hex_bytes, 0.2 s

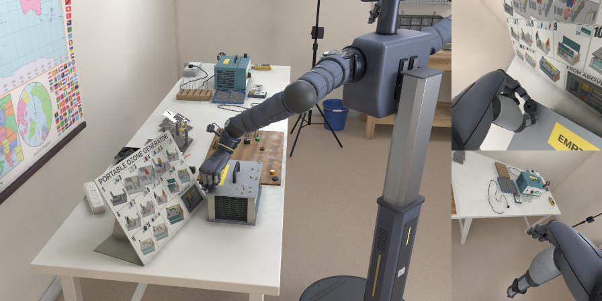R 701 364 2148, 0 100 0, -60 0 80, 96, tips 15 -12 123, 21 106 124, 4 106 125, -13 107 122, -28 104 102. L -56 778 1373, 0 100 -1, 71 1 71, 12, tips 15 -27 124, 15 -64 125, 6 -44 73, -10 -40 65, -21 -40 59. Base. Camera 909, 0 42 91, 100 0 0

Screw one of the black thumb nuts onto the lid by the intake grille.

8008008008008008000008008008008008008008008008008008008008008008008008008008008008B8FFF8017D47F28088387EC8007FF7F08008007F38008007F3800800800
